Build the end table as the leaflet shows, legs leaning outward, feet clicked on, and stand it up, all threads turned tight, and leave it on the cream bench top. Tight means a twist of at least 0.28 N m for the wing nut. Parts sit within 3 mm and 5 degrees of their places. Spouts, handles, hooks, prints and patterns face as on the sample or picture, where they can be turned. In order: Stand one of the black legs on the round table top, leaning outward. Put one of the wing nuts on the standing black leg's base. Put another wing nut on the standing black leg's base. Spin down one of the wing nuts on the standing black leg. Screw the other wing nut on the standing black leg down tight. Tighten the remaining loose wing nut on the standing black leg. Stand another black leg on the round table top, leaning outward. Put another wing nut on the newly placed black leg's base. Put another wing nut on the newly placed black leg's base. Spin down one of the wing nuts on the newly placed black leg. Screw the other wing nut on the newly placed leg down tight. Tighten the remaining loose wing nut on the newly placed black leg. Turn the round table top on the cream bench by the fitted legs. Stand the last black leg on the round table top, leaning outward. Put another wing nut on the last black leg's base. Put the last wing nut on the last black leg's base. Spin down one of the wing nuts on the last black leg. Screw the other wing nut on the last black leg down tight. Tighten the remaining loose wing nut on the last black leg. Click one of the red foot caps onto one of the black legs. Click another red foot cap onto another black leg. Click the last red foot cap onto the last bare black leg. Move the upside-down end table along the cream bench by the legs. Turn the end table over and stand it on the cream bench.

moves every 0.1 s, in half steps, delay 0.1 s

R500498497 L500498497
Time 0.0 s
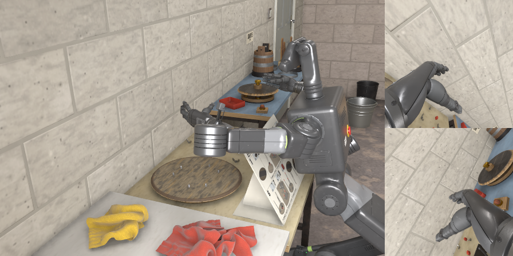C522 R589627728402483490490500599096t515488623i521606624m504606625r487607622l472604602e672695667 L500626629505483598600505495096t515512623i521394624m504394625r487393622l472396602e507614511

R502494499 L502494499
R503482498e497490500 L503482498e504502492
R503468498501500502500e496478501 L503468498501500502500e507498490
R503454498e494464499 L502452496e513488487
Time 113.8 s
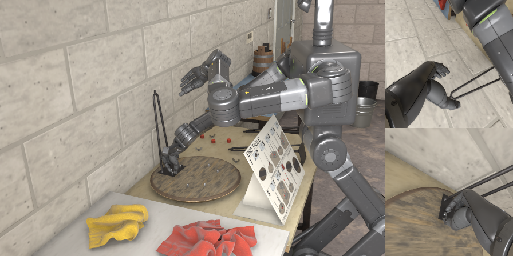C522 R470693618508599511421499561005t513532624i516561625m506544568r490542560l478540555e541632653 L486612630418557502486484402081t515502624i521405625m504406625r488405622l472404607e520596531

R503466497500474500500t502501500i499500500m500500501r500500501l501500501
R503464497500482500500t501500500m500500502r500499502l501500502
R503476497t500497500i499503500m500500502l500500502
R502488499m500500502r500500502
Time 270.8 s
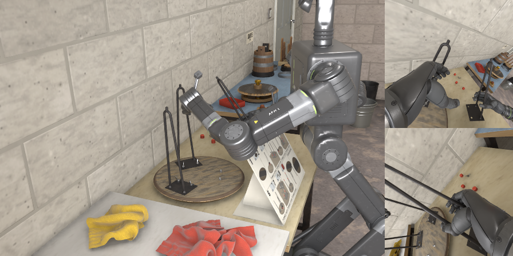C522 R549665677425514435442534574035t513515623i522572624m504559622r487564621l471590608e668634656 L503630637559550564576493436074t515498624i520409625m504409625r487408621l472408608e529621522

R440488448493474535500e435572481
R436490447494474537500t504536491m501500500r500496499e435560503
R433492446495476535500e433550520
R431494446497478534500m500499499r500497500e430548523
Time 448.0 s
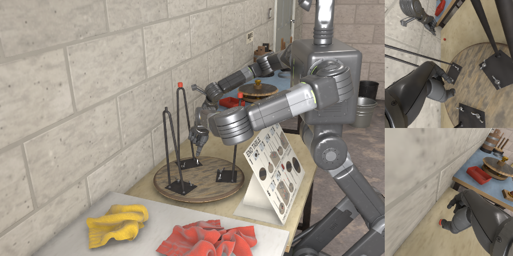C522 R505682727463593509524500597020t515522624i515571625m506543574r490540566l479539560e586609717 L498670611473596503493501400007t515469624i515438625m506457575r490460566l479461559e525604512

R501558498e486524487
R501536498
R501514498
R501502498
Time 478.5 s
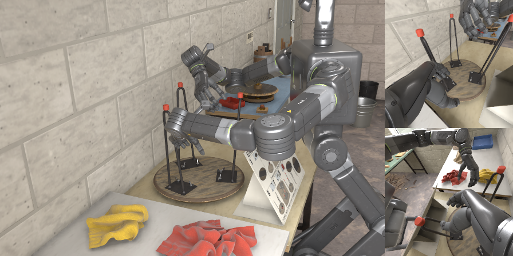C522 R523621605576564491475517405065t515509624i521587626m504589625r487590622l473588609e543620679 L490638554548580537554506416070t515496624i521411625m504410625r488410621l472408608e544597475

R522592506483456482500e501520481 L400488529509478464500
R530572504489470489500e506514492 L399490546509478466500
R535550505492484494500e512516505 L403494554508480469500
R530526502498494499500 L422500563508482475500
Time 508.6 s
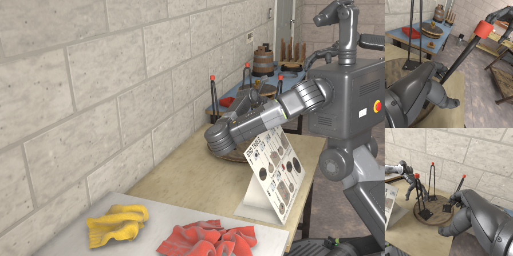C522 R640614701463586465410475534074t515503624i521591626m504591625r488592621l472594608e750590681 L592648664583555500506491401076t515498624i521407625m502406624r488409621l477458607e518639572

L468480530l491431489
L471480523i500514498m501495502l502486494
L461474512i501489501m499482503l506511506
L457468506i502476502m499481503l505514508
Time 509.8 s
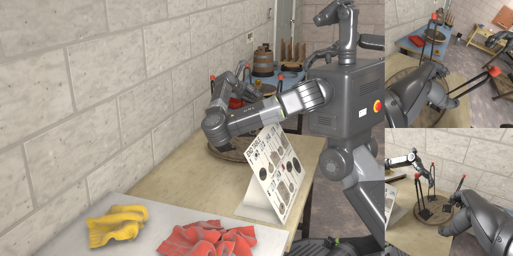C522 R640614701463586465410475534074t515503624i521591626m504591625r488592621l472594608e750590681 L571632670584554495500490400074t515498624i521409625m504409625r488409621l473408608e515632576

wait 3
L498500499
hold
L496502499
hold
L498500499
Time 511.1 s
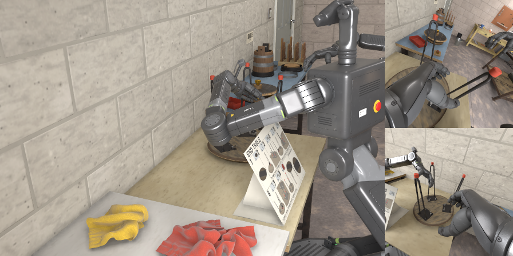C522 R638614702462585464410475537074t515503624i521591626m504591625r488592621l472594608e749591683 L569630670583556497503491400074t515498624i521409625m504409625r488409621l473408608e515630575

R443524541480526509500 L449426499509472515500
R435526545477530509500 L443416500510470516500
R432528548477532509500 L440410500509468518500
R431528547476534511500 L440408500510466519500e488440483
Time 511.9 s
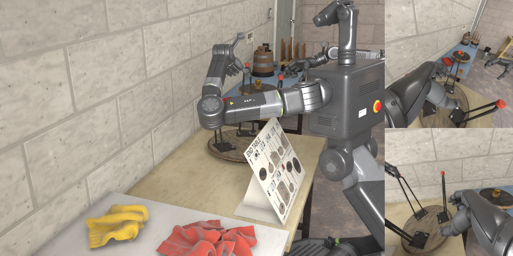C522 R613624719437566460435483574074t515503624i521591626m504591625r488592621l472594608e734610703 L548599672562570535542508410074t515498624i521409625m504408625r488409621l473408608e510610569

R431528547477534509500 L450420501510472516500
R432530548477534509500 L459434500507476514500
R432530548476534511500 L469448500507480511500
R431530547476534511500 L483470499
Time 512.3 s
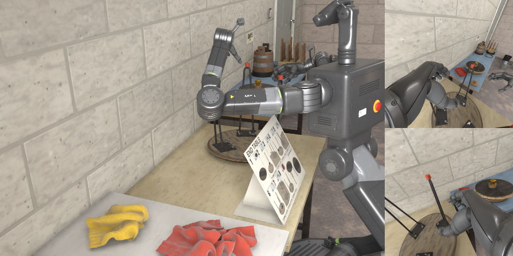C522 R600630729425556465454492588074t515503624i521591626m504591625r488592621l472594608e721624710 L538585673548573549556518419074t515498624i521409625m504408625r488409621l473408608e510604570

R431530544476534511500
R424532533480530509500 L500496497
R420536519484524507500
R425534503490514502500
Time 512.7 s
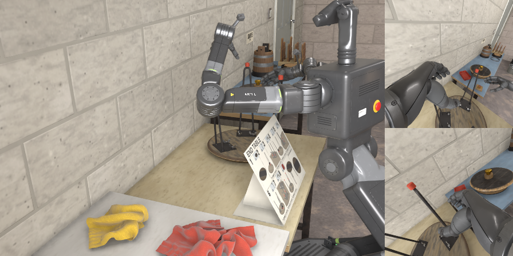C522 R585636737415546474472504596074t515503624i521591626m504591625r488592621l472594608e705638713 L536583673545573551558519421074t515498624i521409625m504408625r488409621l473408608e510603571

R438528493
R465514489500502500500
hold
hold
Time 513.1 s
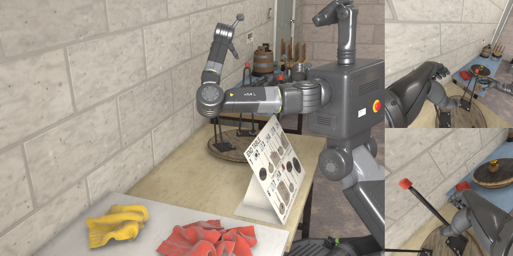C522 R575641736414544476477507597074t515503624i521591626m504591625r488592621l472594608e696644712 L536583673545573551558519421074t515498624i521409625m504408625r488409621l473408608e510603570

R503498500
hold
hold
hold
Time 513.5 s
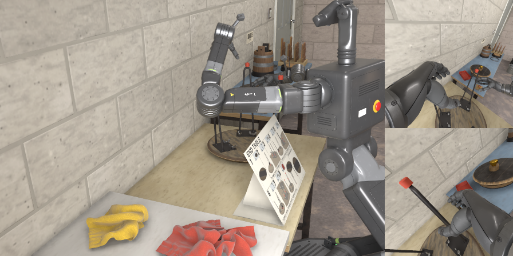C522 R575641737414544476477507597074t515503624i521591626m504591625r488592621l472594608e696644712 L536583673545573551558519421074t515498624i521409625m504408625r488409621l473408608e510603570

R502496501
hold
hold
hold
R487506494e487502503 L501498498
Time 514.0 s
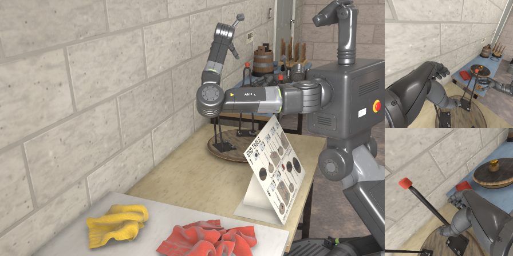C522 R575641737414544476477507597074t515503624i521591626m504591625r488592621l472594608e696644712 L536583673545573551558519421074t515498624i521409625m504408625r488409621l473408608e510603570

R472514490
R453522485
R444526483
R441528480
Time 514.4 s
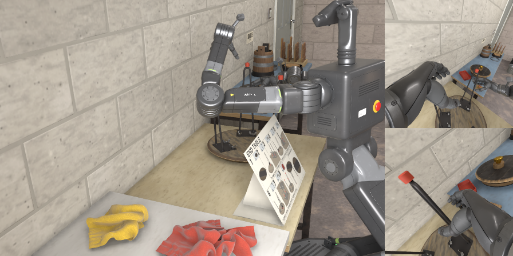C522 R567645735414544476477507597074t515503624i521591626m504591625r488592621l472594608e689647712 L536583673545573551558519421074t515498624i521409625m504408625r488409621l473408608e510603571

R446528481
R453524485
R463518488
R471514492
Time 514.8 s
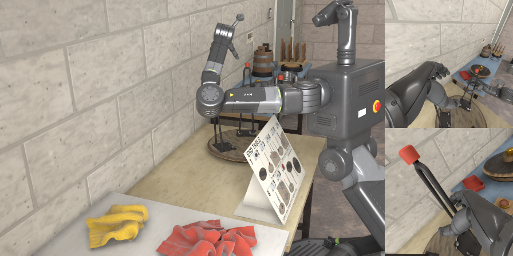C522 R557650732414544476476507597074t515503624i521591626m504591625r488592621l472594608e680651710 L536583673545573551558519421074t515498624i521409625m504408625r488409621l473408608e510603571

R472508493500498500500
R466506498500490500500
R458500501500484500500e467476515
R451498504500480500500e464466519
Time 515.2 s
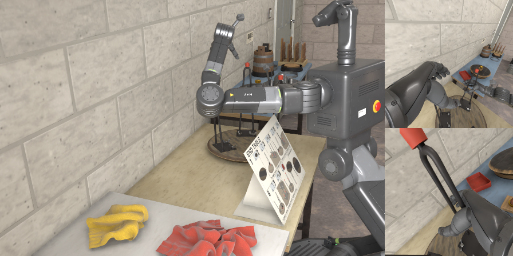C522 R551651731415544471471507595074t515502624i521591626m504591625r488592621l472594608e674651710 L536583673545573551558519421074t515498624i521409625m504408625r488409621l473408608e510603570

R448498504500478500500
R439500502498474499500
R434500498498474499500
R434500493498474496500
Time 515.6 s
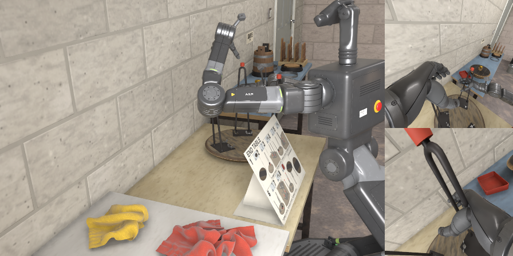C522 R542651732419543460459506591074t515502624i521591626m504591625r488592621l472594608e667645713 L537583673545573551558520421074t515498624i521409625m504408625r488409621l473408608e510603571

R433500487498474496500
R434500483500474497500
R434500480500474497500
R436500474501476496500
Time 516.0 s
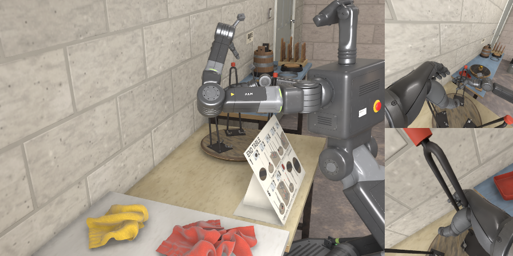C522 R531651731427542446443507582074t515502624i521591626m504591625r488592621l472594608e656638714 L537583674545574551558519421074t515498624i521409625m504408625r488409621l473408608e510603571

R440500469501478496500
R448500468503480497500
R457500467503484497500
R470500470
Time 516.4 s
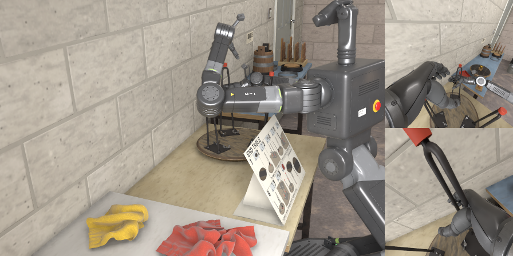C522 R524651729434542438434508575074t515502624i521591626m504591625r488592621l472594608e645636710 L536583674545573551558519421074t515498624i521409625m504408625r488409621l473408608e510603570

R482500475
R497494487
R511486499
R527474514504500498500e523484519
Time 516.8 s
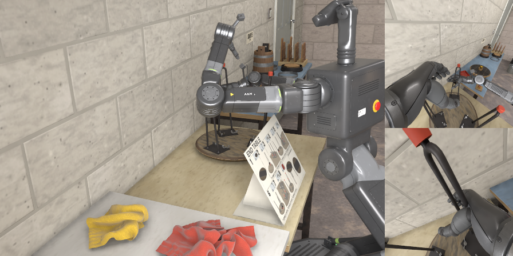C522 R524650729435542437433508574074t515502624i521591626m504591625r488592621l472594608e644636710 L536583673545573551558519421074t515498624i521409625m504408625r488409621l473408608e510603570

R541464531t501500501
R554462547
R556462554t500500499
R555462553t500500499
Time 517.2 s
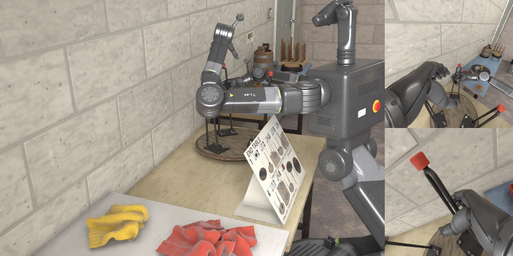C522 R532644736435544438434507575074t516502625i521591626m504591625r488592621l472594608e651633714 L536583673545573551558519421074t515498624i521409625m504408625r488409621l473408608e510603570

R552464547
R545468540
R536474529
R522484518
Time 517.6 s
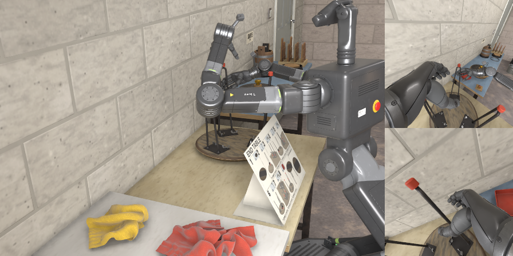C522 R541638745435544438434507575074t515502624i521591626m504591625r488592621l472594608e656630717 L536583673545573551558519421074t515498624i521409625m504408625r488409621l473408608e510603570

R511492506
hold
hold
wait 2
L500496503503500503500
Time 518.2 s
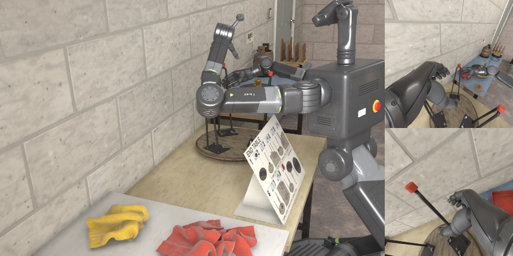C522 R542638746435544438434507575074t515502624i521591626m504591625r488592621l472594608e656630717 L536583673545573551558519421074t515498624i521409625m504408625r488409621l473408608e510603570

L496492507506498505500
L489486514509498508500e500494497
L484480520515498510500e500494497
L477476522520498514500e501490496
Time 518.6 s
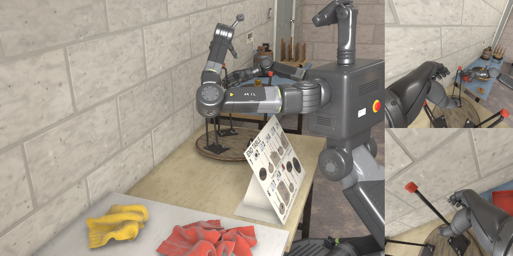C522 R542638746435544438434507575074t515502624i521591626m504591625r488592621l472594608e656630717 L533580677540571557558528424074t515498624i521409625m504408625r488409621l473408608e510602570

L473472527524498517500e501492496
L466466529526496522500e501490496
L462462531530496527500e501490496
L458456530533496532500e501490493
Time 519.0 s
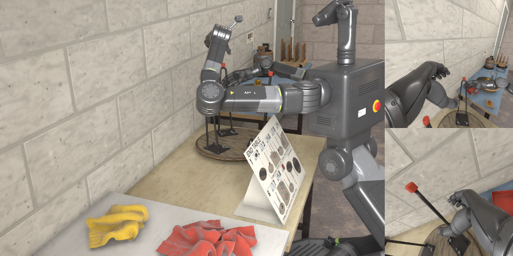C522 R542638746435544438434507575074t515502624i521591626m504591625r488592621l472594608e656630717 L526574683529566570553550431074t515498624i521409625m504408625r488409621l473408608e510601569

L456452529536496538500e501490493
L457450524537498543500e500492490
L459450518538498549500e500494490
L463450514538498554500e500492490
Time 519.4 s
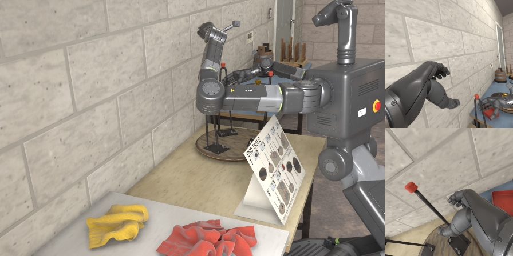C522 R542638746435544438434507575074t515502624i521591626m504591625r488592621l472594608e656630717 L517566688513554583538574445074t515498624i521409625m504408625r488409621l473408608e511598567

L468454507540500559500e502488488
L475458503538502564500e502490488
L483462496535504568500e502488491
L494474492533506571500e502486488
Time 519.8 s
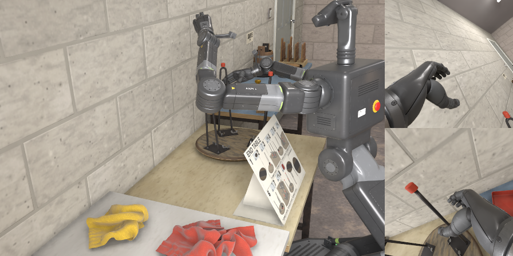C522 R542637746435544438434507575074t515502624i521591626m504591625r488592621l472594608e656630717 L511557689495534594502594466074t515498624i521409625m504408625r488409621l473408608e511596565

Re498500499 L501484486530508574500e503488487
R503498500 L511498480528512577500e503488487
L520516475522516577500e503490484
L524530471519518578500e503490487
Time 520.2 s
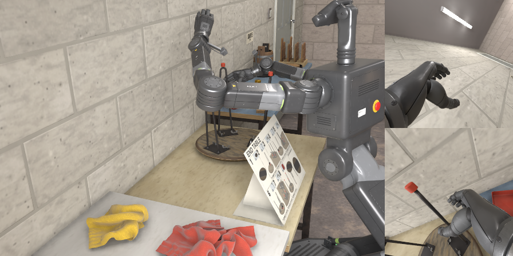C522 R542638746435544438434507575074t515502624i521591626m504591625r488592621l472594608e656630717 L512556686490512599453587485074t515498624i521409625m504408625r488409621l473408608e511594562

L525546466516520575500e502492488
L526556462513524573500e502492488
L527570455508528569500e503492487
L523578449504530565500e504488488
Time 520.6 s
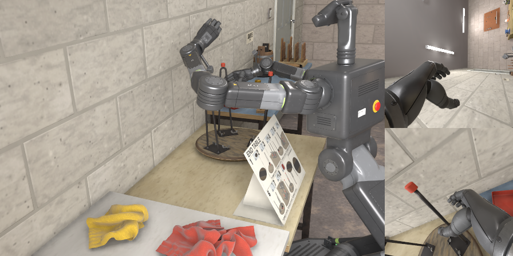C522 R542638746435544438434507575074t515502624i521591626m504591625r488592621l472594608e656630717 L516566679502500600417556501074t515498624i521409625m504408625r488409621l473408608e512593559

L520586444499532561500e504490488
L515588440497532554500e504492493
L508586437494532549500e502492494
L503582433491534542500e502494494
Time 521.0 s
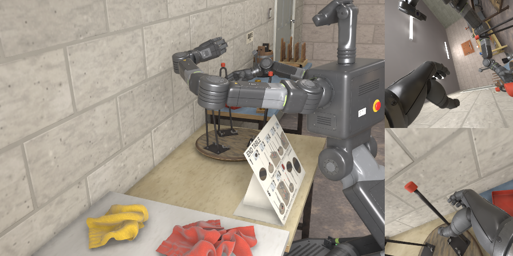C522 R542638746435544438434507575074t515502624i521591626m504591625r488592621l472594608e656630717 L519586666524507597404518522074t515498624i521409625m504408625r488409621l473408608e513591556

L502576432490532538500e502492494
L500570433489530532500e502494494
L499560435488528527500e504494493
L495552439488526521500e503494497
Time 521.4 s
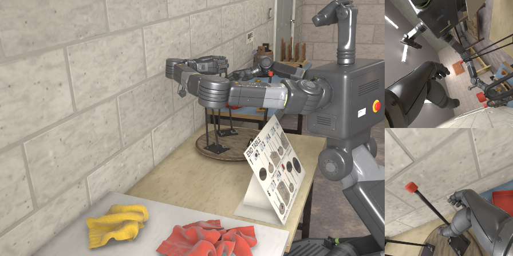C522 R542638745435544438434507575074t515502624i521591626m504591625r488592621l472594608e656630717 L519598654538518591408502538074t515498624i521409625m504408625r488409621l473408608e513590554

L496544448489522517500e501496498
L495534455491518514500e501496498
L499526463492514509500
L499516473495510506500
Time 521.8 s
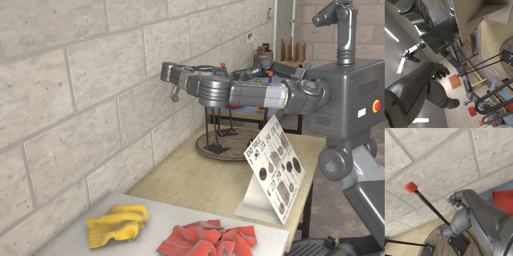C522 R542638746435544438434507575074t515502624i521591626m504591625r488592621l472594608e656630717 L518607644547528584414496550074t515498624i521409625m504408625r488409621l473408608e514590553

L501508486496506505500
hold
hold
hold
